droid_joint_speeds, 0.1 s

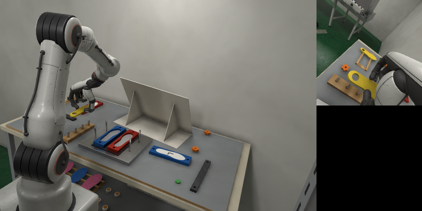R joints -14 13 107 26 67 -119, 520 258 142, 2 2 -100, -1 100 2, 19, tips 25 39 155, 24 94 157, 9 64 89, -14 60 79, -31 59 72. Torso joints 501. Base. Camera -344 -496 683, 85 34 -39, 42 -90 11

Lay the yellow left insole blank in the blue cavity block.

[0.49, -0.03, 0.06, -0.17, 0.33, -0.48, 0.98, 0.000, 0.000, 0.000, 0.000, 0.000, 0.000, 0.000, 0.000, 0.000, 0.000, 0.000, 0.000, 0.000, 0.000, 0.000, 0.000, 0.000, 0.000, 0.00]
